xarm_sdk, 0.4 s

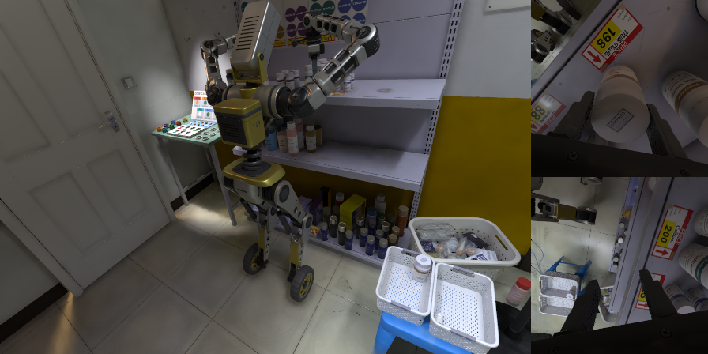R 339 -134 1200, 0 0 -100, 89 46 0, 48. L 470 270 1168, 0 0 -100, 83 56 0, 60. Base. Camera -761 -705 1448, 63 57 -53, 59 -80 -15
right.set_servo_cartesian([338.8, -134.3, 1200.1, -179.7, 0.0, 117.4])
right.set_gripper_position(374)
left.set_servo_cartesian([470.3, 269.8, 1168.1, -179.9, -0.2, 123.9])
left.set_gripper_position(466)
base.move(0.0, 0.0, 0.0)

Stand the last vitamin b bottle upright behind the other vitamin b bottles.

right.set_servo_cartesian([338.9, -134.3, 1200.1, -179.7, 0.0, 117.4])
left.set_servo_cartesian([470.4, 268.9, 1176.0, -179.9, -0.2, 123.9])
left.set_gripper_position(547)
